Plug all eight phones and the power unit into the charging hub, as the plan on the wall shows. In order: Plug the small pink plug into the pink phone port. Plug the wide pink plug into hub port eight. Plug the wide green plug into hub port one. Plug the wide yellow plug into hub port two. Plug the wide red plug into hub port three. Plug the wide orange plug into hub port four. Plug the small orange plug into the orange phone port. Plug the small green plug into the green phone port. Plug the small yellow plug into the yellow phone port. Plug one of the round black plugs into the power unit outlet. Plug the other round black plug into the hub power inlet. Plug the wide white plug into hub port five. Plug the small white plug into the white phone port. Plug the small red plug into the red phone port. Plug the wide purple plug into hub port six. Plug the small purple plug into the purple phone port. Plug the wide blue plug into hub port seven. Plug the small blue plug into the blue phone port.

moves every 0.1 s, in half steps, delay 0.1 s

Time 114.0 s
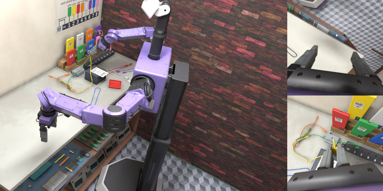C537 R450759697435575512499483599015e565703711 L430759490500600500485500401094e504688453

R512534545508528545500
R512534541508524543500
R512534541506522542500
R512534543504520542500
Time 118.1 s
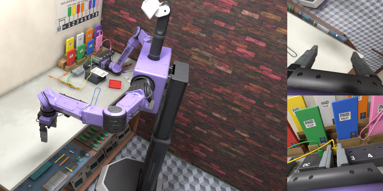C537 R450793737412506548548500588015e531713710 L430760490500600500485500401094e504688453

hold
R500502500500500500510
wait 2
R500500500
R516498495
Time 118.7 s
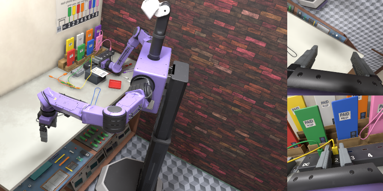C537 R450794737412506548548500588025e531713710 L430759490500600500485500401094e504688453

R541494486
R579486483504498496500
R613474483507496489500
R627466488514494479500e686472509
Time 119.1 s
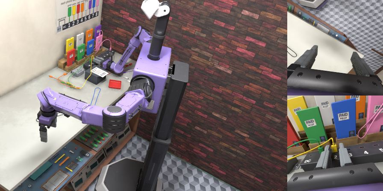C537 R455793736412507548548500588025e536712711 L430760490500600500484500401094e504688453

R624464492519490468500e720478487
R610464500524486458500e723482461
R603464510529482449500
R598462521531476441500
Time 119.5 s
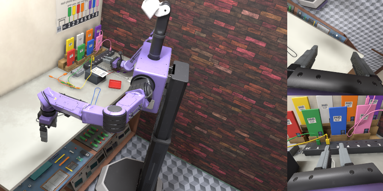C537 R474788734413516546544486589025e566708711 L430759490500600500485500401094e504688453

R597462529532472433500
R596466535529470427500
R592472538525468421500
R584478536521468420500
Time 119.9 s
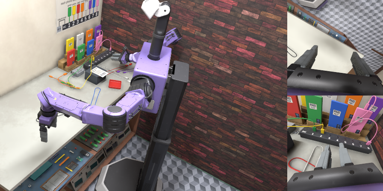C537 R489783738416539539523460589025e589700701 L430759490500600500485500401094e504688453

R573482533515468422500
R563488530509468423500
R557494529505470423500
R555500529503470421500
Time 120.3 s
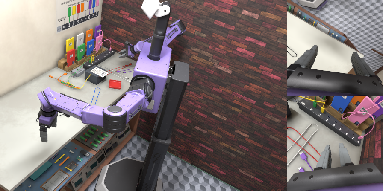C537 R501780744433567532488449585025e589682698 L430759490500600500484500401094e504688453

R557506531498470416500e379412511
R559512533496470412500e387446515
R562518536494470410500e398478522
R566532540494470410500e410512531
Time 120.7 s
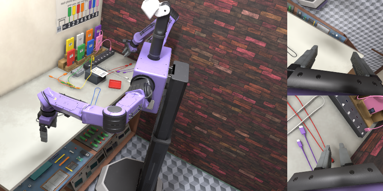C537 R510780748464590523454461580025e571666700 L430760490500600500484500401094e504688453

R570550542490468413500e420548542
R566566538491472429500
R551572529493482452500
R534562519
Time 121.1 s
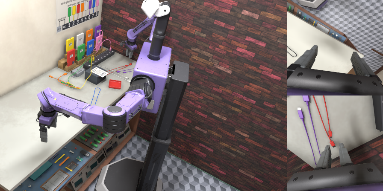C537 R520787754505599516430492571025e558671706 L430760490500600500485500401094e504688453

R519542508
R508520503
hold
hold
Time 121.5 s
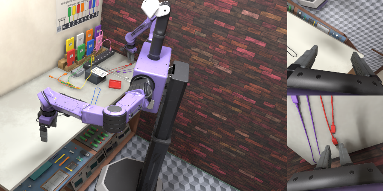C537 R525795757514598515427501568025e555678709 L430759490500600500485500401094e504688453

hold
hold
R500524498500480500500
R502544496500464500500
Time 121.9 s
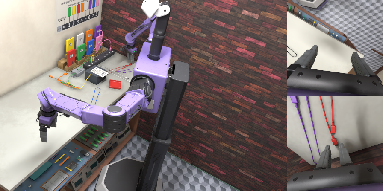C537 R525795757514598515427500568025e555678709 L430760490500600500485500401094e504688453

R502556496498464500500
R500554498
R500540500
R500526500
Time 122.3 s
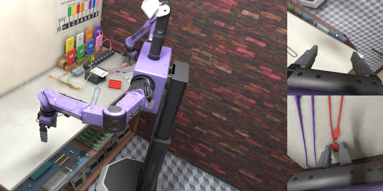C537 R525803756512598516416501555025e556683710 L430760490500600500485500401094e504688453

R500514500
R500506500502500500475
hold
hold
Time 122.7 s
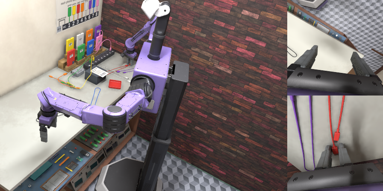C537 R525805756512598517416501554016e556686711 L430760490500600500485500401094e504688453

hold
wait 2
R494472499
R483444494500502504500
R460422486502520522500
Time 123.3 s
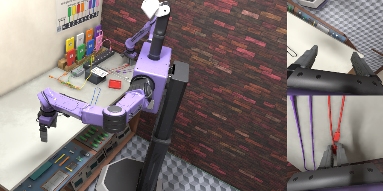C537 R524805756512598517416500554015e556685711 L430760490500600500485500401094e504688453

R439418476504540542500
R425430469503556558500
R419446468503562570500
R417462470499562576500
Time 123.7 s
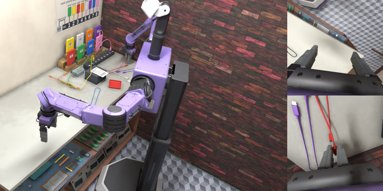C537 R517793753498598519427486567015e558675707 L430760490500600500485500401094e504688453

R417474472496558581500
R417482472492554583500
R417486474492550585500
R417490474490546587500
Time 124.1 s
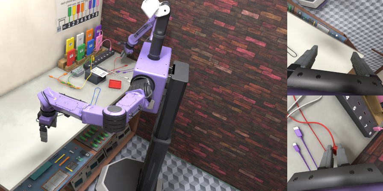C537 R504788749465591523462464585015e561670705 L430760490500600500484500401094e504688453

R415492476488544588500
R411494476486542590500e530582523
R405496477484542590500e505592528
R396500480480540588500e481600530
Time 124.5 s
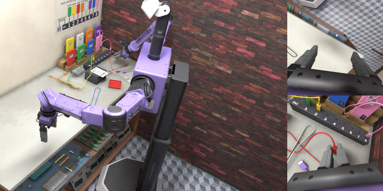C537 R491787745434569531503461592015e568679707 L430759490500600500484500401094e504688453

R386504485478538588500
R373506496476536585500
R364510505475532577500
R375510516481524554500
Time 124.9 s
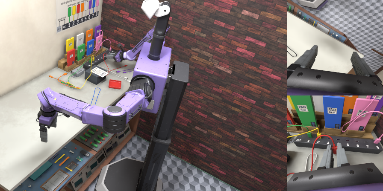C537 R474787743417537541536482591015e564695711 L430760490500600500485500401094e504688453

R400512522
R435508518495506513500
hold
hold
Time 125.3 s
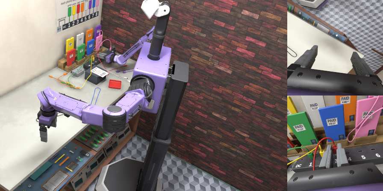C537 R457789746414521547548499588015e555710713 L430760490500600500484500401094e504688453

hold
hold
hold
R498504498
R496508498
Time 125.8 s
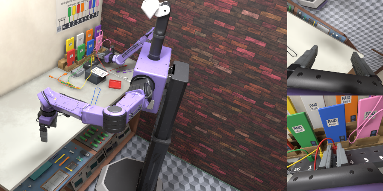C537 R455789746414520547548500588015e554711713 L430760490500600500485500401094e504688453

R498512498498500500500
R498516500
R500518500
R500520500
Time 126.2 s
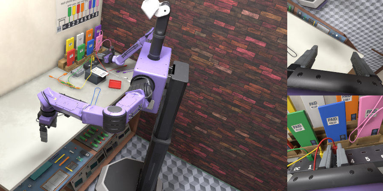C537 R455790746414521547548500588015e553712712 L430760490500600500485500401094e504688453

R500520500
R500524500
R500528500
R498530500
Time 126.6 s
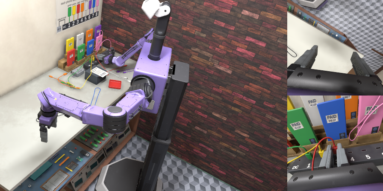C537 R455792746414520547548500588015e552714712 L431759490500600500484500401094e504688453

hold
hold
R498512500
R498506500
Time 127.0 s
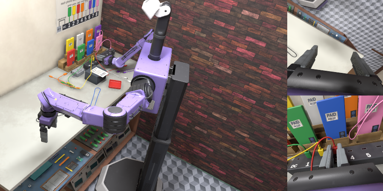C537 R455793746414518547548500588015e551716712 L431760490500600500484500401094e504688453

R498504500
hold
hold
hold
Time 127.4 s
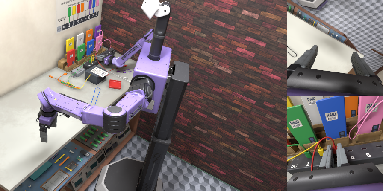C537 R455793746414520547548500588015e551715712 L430760490500600500484500401094e504688453

R498502500500500500500
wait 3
R498502500500500500510
hold
hold
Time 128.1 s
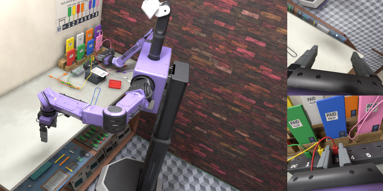C537 R455794746414520547548500588025e551715712 L430759490500600500485500401094e504688453

hold
R504498500
R521492490500500498500
R546484480
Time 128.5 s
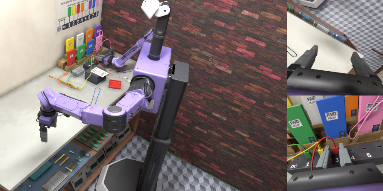C537 R455793746414520547548500588025e551715712 L430759490500600500485500401094e504688453

R573464467493508495500
R594442457485518489500
R591424459480530484500
R577420465476538478500
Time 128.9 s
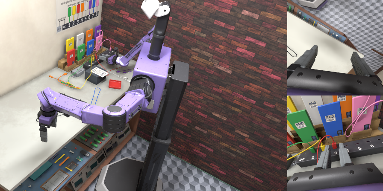C537 R466788741417525551553502585025e557707713 L430759490500600500484500401094e504688453

R556428475475542474500
R540438480475544470500e539428484
R529448485475544468500
R523452488475544466500
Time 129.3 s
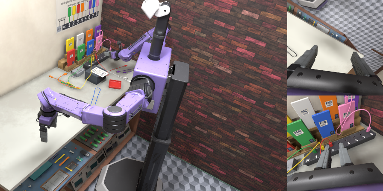C537 R475776737435542563571504570025e567693710 L430760490500600500485500401094e504688453

R519454490473544464500
R517452492470546461500
R517448492466548457500
R515442493460548456500
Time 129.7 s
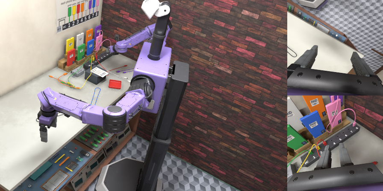C537 R479769736461561569586497551025e568688709 L430760490500600500485500401094e504688453

R518436494450542465500
R520432496442534479500e508488495
R522444502447524497500
R523462506461516508500
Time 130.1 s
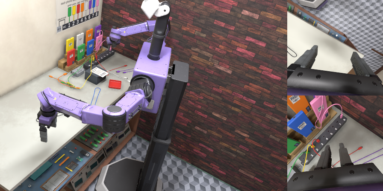C537 R481760736488582556594491533025e567688710 L430760490500600500484500401094e504688453

R517482506477508510500
R511492505
hold
hold
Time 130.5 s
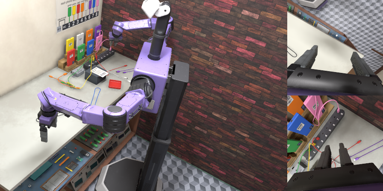C537 R484756737487588546596499528025e572685708 L430759490500600500485500401094e504688453

hold
hold
B500500502
B500500512
B500500529
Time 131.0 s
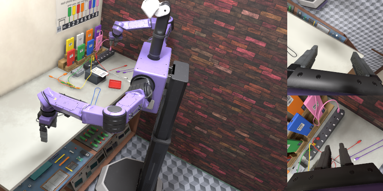C537 R484756737487588545596500529025e572685707 L430759490500600500485500401094e504688453

R498500498 L500500498 B500500547
R495500494 L501502494 B500500559
B500500567
B500500571
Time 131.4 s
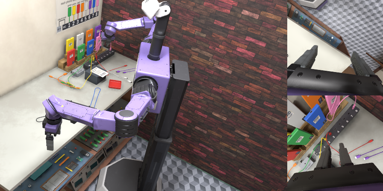C537 R466756727481588543592500540025e557685708 L441759476500600500496500400094e519688447

B499500571
B499500565
B499500556
B499500542
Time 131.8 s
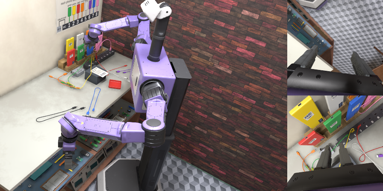C537 R437756705473588539582500557025e530685706 L464760454500600500516500401094e545688442

R500500502 B499500525
R500500504 L498498502
R503500506 L496498504
hold
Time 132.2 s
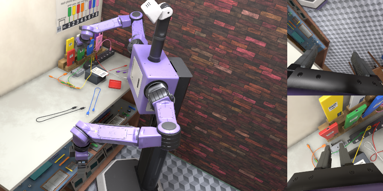C537 R427756695470588537577500564025e519685703 L475760447500600500525500403094e557688441

hold
hold
hold
hold
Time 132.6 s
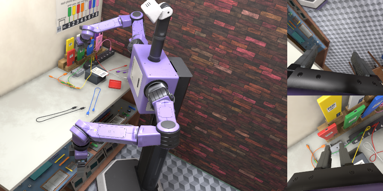C537 R428756696470588536577500564025e520685703 L474759448500600500524500403094e556688442

hold
R496502498501488494500
R492504497505476485500
R485512491508456473500
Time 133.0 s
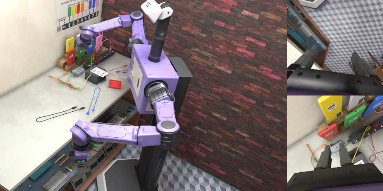C537 R427756696470588536575499566025e520685703 L474759448500600500524500403094e556688442

R477520490509442465500
R473532487510432461500
R468538485508428459500
R468544483508426459500e448558499
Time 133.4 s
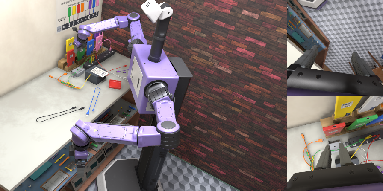C537 R424760694476592532551483584025e515688703 L474760448500600500524500403094e556688442

R466546483506426461500
R464548481504426461500
R464550481502426462500
R466552479502426462500
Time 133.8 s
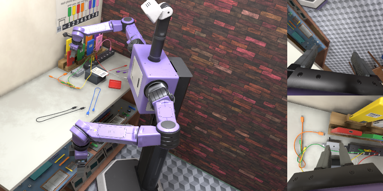C537 R419767691485595528510474596025e506697702 L474759448500600500524500403094e556688442

R466554479501428464500
R466556481499428464500
R466556481497428464500
R466560481495426464500
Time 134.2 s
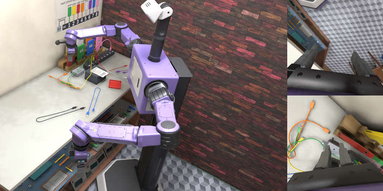C537 R413775688494597523467476591025e497707699 L474760448500600500524500403094e556688442

R466562481493426465500
R468570481491426465500
R470572483491428467500
R479570486492440475500
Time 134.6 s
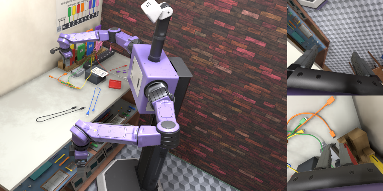C537 R408785685505598519431490571025e487715693 L474760448500600500524500403094e556688442

R485562491494456482500
R494542497
R498524498498488496500
hold
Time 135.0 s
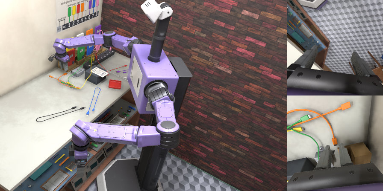C537 R406795684511598518416500553025e480720686 L474760448500600500524500403094e556688442

R500502500
hold
hold
R502522500500502500500
R502542500
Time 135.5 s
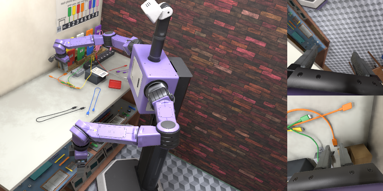C537 R405795684511598518415500552025e480720686 L474760448500600500524500403094e556688442

R502554500
R500552500
R500538500
R500526500
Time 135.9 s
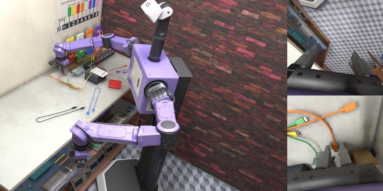C537 R406803684511598517415500553025e479723684 L474760448500600500524500403094e556688442

R500514500
hold
hold
R500500500500500500475
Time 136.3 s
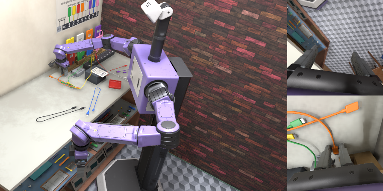C537 R406805684511598517415500553025e479724683 L474760448500600500524500403094e556688442

hold
hold
hold
hold
hold
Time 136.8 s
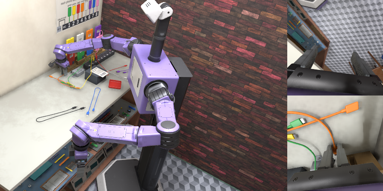C537 R406805684511598517415500553015e479724683 L474760448500600500524500403094e556688442

R486482481
R468466459500500504500
R447450433502504520500
R434446416504506538500
R429452410503508558500
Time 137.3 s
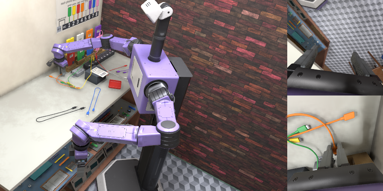C537 R402802679509598518416498553015e477724682 L474759448500600500524500403094e556688442

R427462410501510572500e531508525
R427472408496512581500e534518523
R425480405488514584500e532526515
R422486395476514583500e520528504
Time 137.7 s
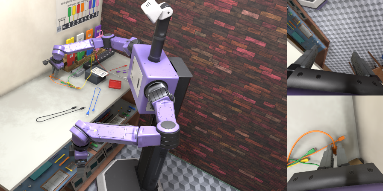C537 R391795666477595520424470558015e480724684 L474760448500600500524500403094e556688442

R419490385461514576500e509530493
R420492373446510565500e500536482
R423494365433506553500e491538473
R428496360421502538500e484538463
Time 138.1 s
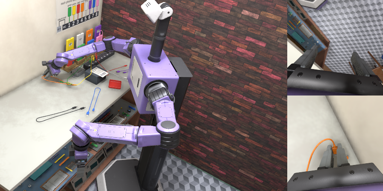C537 R378793649442581509446453569015e481729684 L474760448500600500524500403094e556688442

R434496358416496526500e476532456
R440498357417492514500
R448498356424490507500
R452496350442492503500
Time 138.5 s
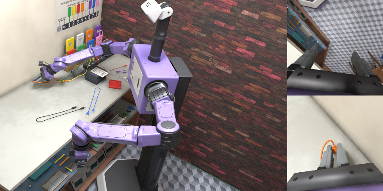C537 R368793627429567477451477584015e478734677 L474759448500600500524500403094e556688442

R457496345462494502500
R465496361
R475500386
R485500427
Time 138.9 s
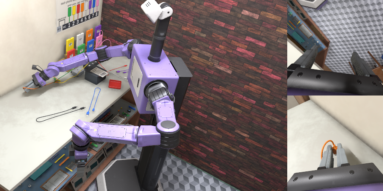C537 R361792603430558458448499585015e471738664 L474759448500600500524500403094e556688442

hold
hold
hold
hold
